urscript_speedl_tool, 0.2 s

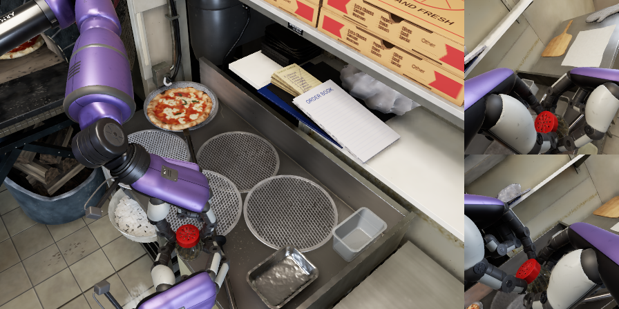R -106 916 551, -5 34 94, 100 0 6, 65, tips 28 32 218, 41 122 219, 11 123 218, -18 76 98, -39 73 89. L -114 869 562, 0 100 0, -100 0 -4, 30, tips 32 -45 218, 25 -123 219, 11 -79 109, -18 -75 98, -39 -73 89. Camera 2106, 0 72 69, 100 0 0

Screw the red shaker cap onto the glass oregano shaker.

speedl(in_tool([0.000, 0.000, 0.000, 0.00, 0.00, 0.00]), a=5) # right
rq_move(178) # right
set_thumb([-0.004, -0.102, 0.022]) # right
set_index([0.001, 0.033, 0.007]) # right
set_middle([0.002, 0.043, 0.014]) # right
set_ring([0.000, 0.000, 0.000]) # right
set_little([0.000, 0.000, 0.000]) # right
speedl(in_tool([0.000, 0.000, 0.000, 0.00, 0.00, 0.00]), a=5) # left
rq_move(232) # left
set_thumb([0.000, 0.000, 0.000]) # left
set_index([0.000, 0.000, 0.000]) # left
set_middle([0.000, 0.000, 0.000]) # left
set_ring([0.000, 0.000, 0.000]) # left
set_little([0.000, 0.000, 0.000]) # left
